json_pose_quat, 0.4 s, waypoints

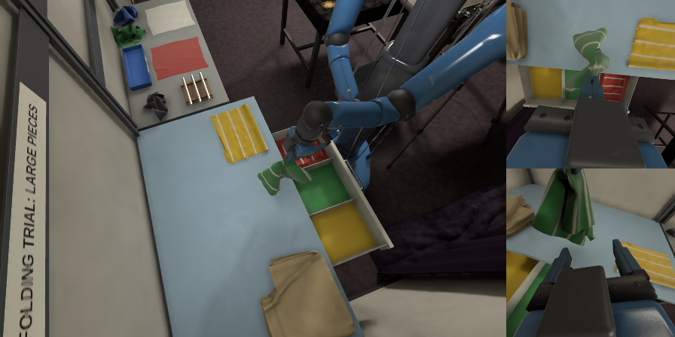R 463 -76 1004, 91 -27 -32, -15 -93 34, 80. L 588 -59 1096, 18 -12 -98, -54 -84 0, 3. Base. Camera 923 110 1826, -28 -30 -91, -67 74 -4
{"right": {"position": [0.463, -0.076, 1.004], "rotation": [0.186, 0.811, 0.032, 0.554], "gripper": 0.080}, "left": {"position": [0.588, -0.059, 1.096], "rotation": [0.031, 0.954, -0.279, 0.104], "gripper": 0.003}, "base": [0.000, 0.000, 0.000]}

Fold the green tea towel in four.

{"right": {"position": [0.482, -0.059, 1.002], "rotation": [0.143, 0.770, -0.052, 0.620], "gripper": 0.083}, "left": {"rotation": [0.031, 0.954, -0.279, 0.103], "gripper": 0.005}}
